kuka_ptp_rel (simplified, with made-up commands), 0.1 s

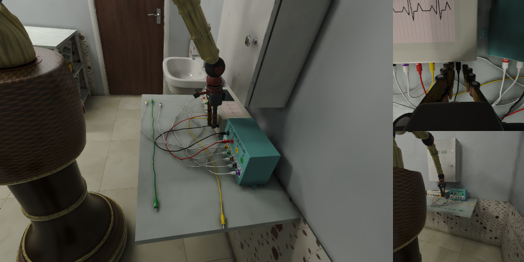R joints 12 55 28 65 -2 25 8, 729 -155 68, 13 -5 -99, -32 -95 0, 19. Torso joints 381. Base. Camera 207 -769 604, 46 66 -60, 86 -50 11

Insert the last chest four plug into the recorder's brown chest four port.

PTP_REL {A1 -0.67, A2 -2.09, A3 0.75, A4 2.05, A5 0.66, A6 -0.67, A7 -2.75}
GRIP(34.4)
